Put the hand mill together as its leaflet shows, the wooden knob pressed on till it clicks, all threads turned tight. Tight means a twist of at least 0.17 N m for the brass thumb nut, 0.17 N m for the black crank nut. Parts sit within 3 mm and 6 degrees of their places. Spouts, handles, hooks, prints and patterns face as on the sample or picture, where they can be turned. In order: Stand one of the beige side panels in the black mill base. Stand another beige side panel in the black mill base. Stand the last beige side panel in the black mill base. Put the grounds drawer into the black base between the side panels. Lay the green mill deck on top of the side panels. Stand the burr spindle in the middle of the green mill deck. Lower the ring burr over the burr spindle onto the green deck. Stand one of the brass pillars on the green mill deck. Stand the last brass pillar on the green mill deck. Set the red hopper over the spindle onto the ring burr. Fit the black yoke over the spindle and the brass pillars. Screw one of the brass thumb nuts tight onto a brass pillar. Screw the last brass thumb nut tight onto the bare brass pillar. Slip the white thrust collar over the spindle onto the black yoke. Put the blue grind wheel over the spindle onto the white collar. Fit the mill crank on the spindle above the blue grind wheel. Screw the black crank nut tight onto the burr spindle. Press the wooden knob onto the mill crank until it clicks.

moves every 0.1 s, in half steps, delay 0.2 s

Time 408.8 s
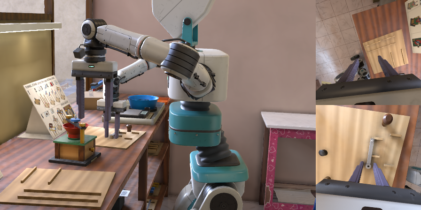C511 R447634764500600502596500473036e502542808 L452571585500600500403500525075e512521545

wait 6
R500484500
R499466498500502500500
R498444494500506500500e504480500
R495430489500512500500e502476499
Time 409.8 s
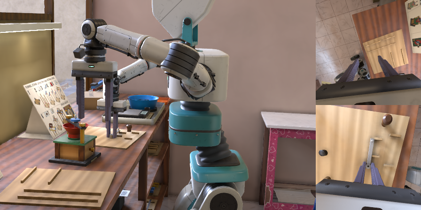C511 R447633764500600502596500473020e502542808 L452571585500600500403500525075e512521545

R488432466500518500500e480476489
R479442444500522500500e455474475
R471448425500526500500e440470465
R469450415500528500500e434466456
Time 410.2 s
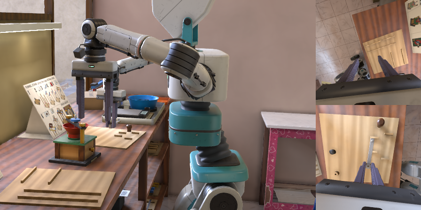C511 R446619760500600501594501465020e502538808 L452571585500600500403500525075e512521545

R467452412498530501500e433468448
R468450414498530501500e437466444
R468450414498530501500e442466440
R468450414498530501500
